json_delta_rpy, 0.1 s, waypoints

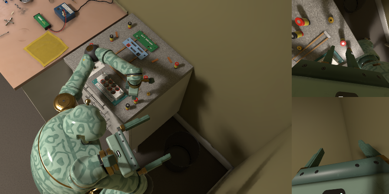R 350 -235 745, 99 3 10, 3 -100 -2, 110. L 494 215 88, 0 1 -100, -53 -85 -1, 36. Base. Camera 187 -447 1508, 22 39 -89, 90 -43 4

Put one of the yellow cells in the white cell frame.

{"right": {"position": {"x": -0.7, "y": 1.0, "z": 0.1}, "rotation": {"roll": 0.1, "pitch": 0.2, "yaw": 0.0}}, "left": {"position": {"x": 9.2, "y": -13.2, "z": -18.0}, "rotation": {"roll": -0.4, "pitch": -0.5, "yaw": 3.9}}, "base": {"forward": -0.6, "left": 0.7, "turn_left": 0.0}}
